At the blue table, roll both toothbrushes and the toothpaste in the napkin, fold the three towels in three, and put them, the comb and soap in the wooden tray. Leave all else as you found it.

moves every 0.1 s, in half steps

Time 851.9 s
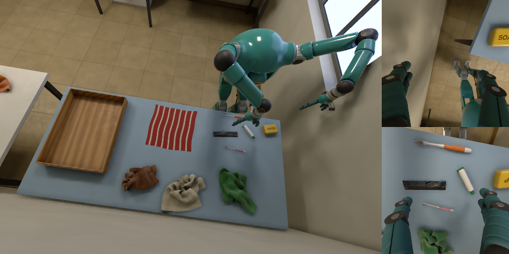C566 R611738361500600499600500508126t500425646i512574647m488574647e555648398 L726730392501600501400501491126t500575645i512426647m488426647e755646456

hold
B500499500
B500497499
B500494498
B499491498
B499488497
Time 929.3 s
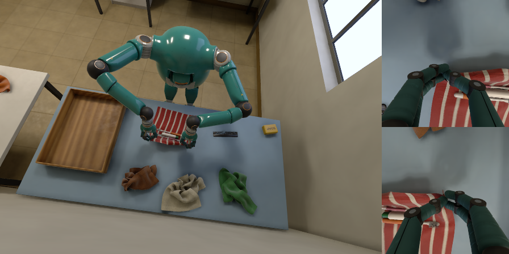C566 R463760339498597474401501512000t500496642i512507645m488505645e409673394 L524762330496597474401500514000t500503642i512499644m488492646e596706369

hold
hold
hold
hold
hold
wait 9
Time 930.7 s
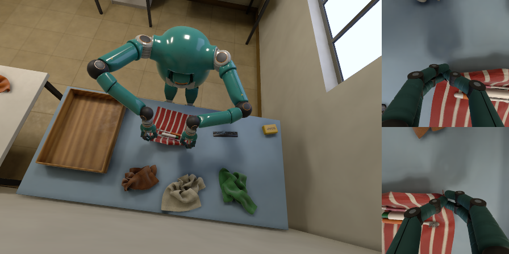C566 R463760339498597474401501512000t500496642i512507645m488505645e409673394 L524762330496597474401500514000t500503642i512499644m488492646e596706369

hold
hold
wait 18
R494502502499500503500 L504500501499500498500
R496502514491502503500 L506502511491500499500
R500502525482506502500e493488509 L506502523483502500500
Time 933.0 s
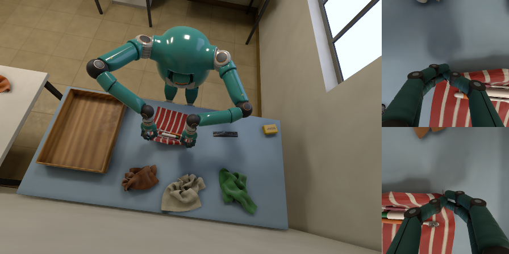C566 R463760341497596471401501512000t500496642i512507645m488505645e409673395 L524762331496596471401501514000t500503642i512499644m488492646e597706369

R504502535480506503500e495484510 L507504532479502501500
R505504538478504504500 L506504536477502502500t500486493
R503506539478506504500 L506506536477504502500
R504504537479506501500 L506504534477504502500t500486492m500515493
R504506535480504503500 L508508533481502500500i500509495
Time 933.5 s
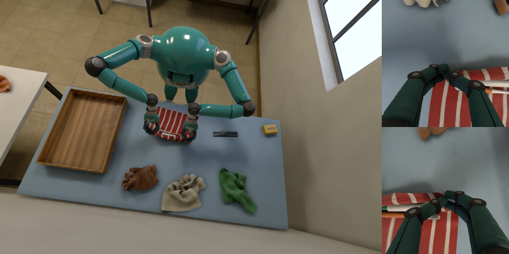C566 R465761351495587450401503516000t500496642i512507645m488505645e407672396 L524763341493586450402502517000t500503642i512499644m488492646e602708372

R504510535480502503500 L507510532481500500500
R506514534482502502500i500488495 L507512532481500500500
R503516533482502504500 L509518531483500500500
R502516531482502504500 L508518529484500502500
R504518528482502502500 L507518527482500502500
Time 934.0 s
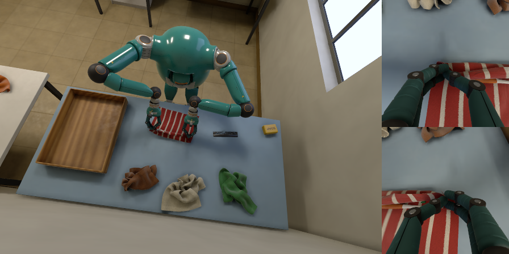C566 R467764360493576436402505517000t500496642i512506645m488505645e408678393 L526766349492577436402504517000t500503642i512499644m488492646e604714373

R502518525482502502500e520532478 L506516523481500500500
R500514519484502503500 L506514517483500500500
R500506511491502503500 L503508509
hold
hold
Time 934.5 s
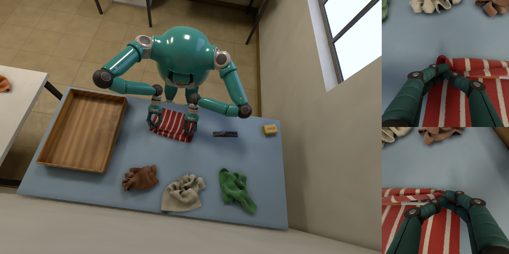C566 R468766363491570429402505517000t500496642i512506645m488505645e412684390 L526768352491570429402505517000t500503642i512499644m488492646e603719374

R498504501500500500500 L502502499499500498500
hold
hold
R499502509504500501500 L502502506504500499500
R500504517509500501500 L503504514508500499500
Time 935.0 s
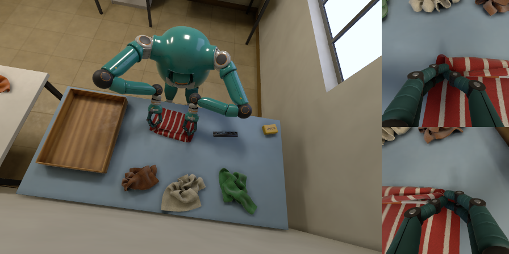C566 R468766364492571430402506517000t500496642i512506645m488505645e412685390 L526768353491571430402505517000t500503642i512499644m488492646e603719374

R503504520509502501500 L504504518509500497500
R503506520509502501500 L504506518509500497500
R502510518510500499500 L503510514510500499500
R501512515510500499500 L504512511510500499500
R501514510510500499500 L503514509509500497500t500486492
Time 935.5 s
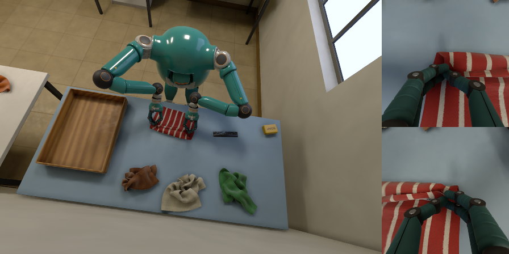C566 R469769369493577436402505517000t500496642i512506645m488505645e412685390 L527771358492577437402504518000t500503642i512499644m488492646e603719374

R501514508508500499500 L502514506508500497500
R499508504506502500500
L503504501502500499500
R497502499501500502500 L503504501502500499500
hold
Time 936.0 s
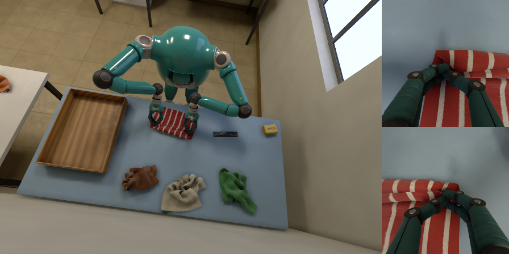C566 R469770370493579439402504518000t500496642i512506645m488505645e412685390 L527772359492579439402504518000t500503642i512499644m488492646e603720374

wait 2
Lt500488493i500507496m500514493
L504504501t500503500i500493501m500499498
L506502500t500526504i500474504m500478501
L506502500t500540504i500461503m500470502
L504498499t500536502i500466502m500469502
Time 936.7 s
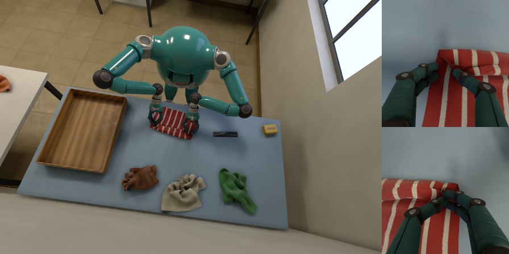C566 R469770370492579439402504518000t500496642i512506645m488505645e412685390 L528772359493579439402504518041t500530646i512471648m488474647e604719375

L506498498t500522499i500478499m500468498
L506498498t500512499m500477498
L506496500t500505499m500492499
L507490502505496502500t500501500i500498500m500503501
L506482504510490505500
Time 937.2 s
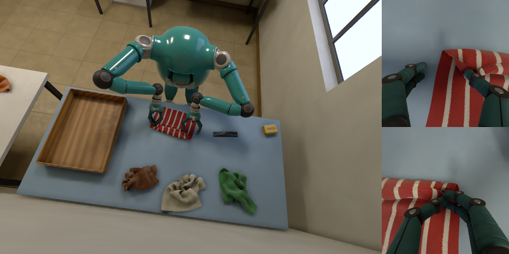C566 R469770370492579439402504518000t500496642i512506645m488505645e412685390 L530770359493580441401503515074t500546645i512456646m488453646e606718375

L506476504513488506500
L508472504513488506500m500502500e508472497
L506472504513490506500
L504476505513490506500m500501500
L503486503
